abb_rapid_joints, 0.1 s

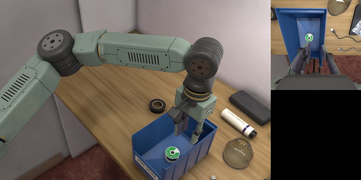R joints 4 109 82 85 71 100 115, 582 -412 916, 0 0 -100, -45 -89 0, 34. Torso joints 551. Camera 115 -456 1478, 68 29 -67, 39 -92 0
MoveAbsJ [4.0,108.9,81.7,85.1,71.5,99.5,114.6], vmax, fine, tool0;
g_MoveTo 34.4;
Set_torso [551.2];

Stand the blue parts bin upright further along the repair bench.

MoveAbsJ [7.6,108.9,82.7,82.9,71.9,99.3,113.4], vmax, fine, tool0;
